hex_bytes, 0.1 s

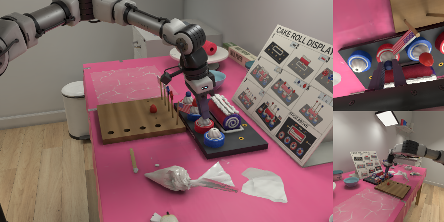R 102 443 845, 21 98 5, -26 0 97, 18. Base. Camera 1280, -1 46 89, 100 1 0

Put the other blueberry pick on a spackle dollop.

800800800800800800B59800800800
